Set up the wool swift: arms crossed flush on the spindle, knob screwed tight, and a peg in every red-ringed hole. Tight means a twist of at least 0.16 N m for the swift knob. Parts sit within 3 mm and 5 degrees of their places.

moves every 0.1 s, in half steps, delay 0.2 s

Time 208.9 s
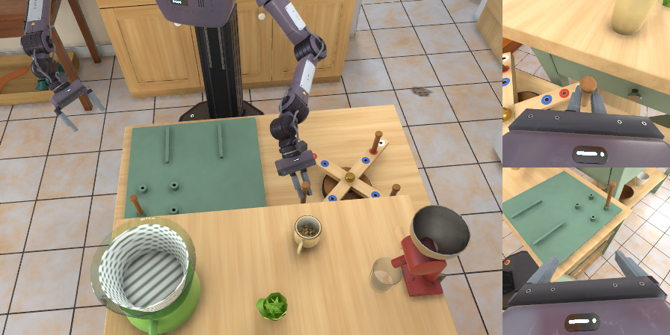C555 R355772493555571455442494419110e316698597 L535778417529562427407499462016e545744544

L549500497
L557502495
L553502496
L544502498499500498500
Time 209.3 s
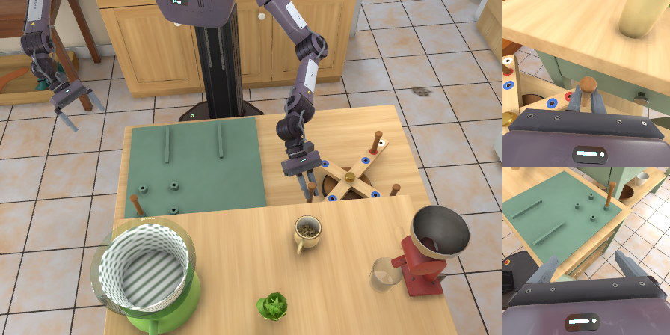C555 R355772493555571455442494419110e316698597 L541779416530562427408499462016e547743544

L528506500
L516512500e493504495
L506514501e488508494
L501516502e491506495
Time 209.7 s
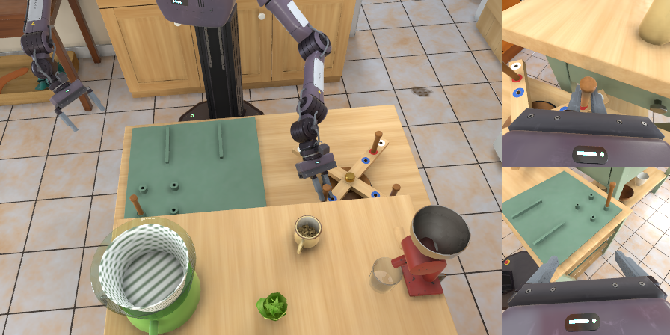C555 R355772493555571455442494419110e316698597 L551780415530561427407500462016e549741545

L500518503
L500516503
hold
L500504503
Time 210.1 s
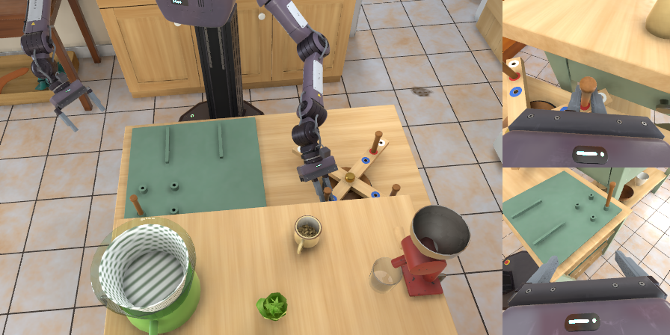C555 R355772493555571455442494419110e316698597 L552784415530561427408500462016e548742545

hold
hold
L500510503
L500518503
L500522503
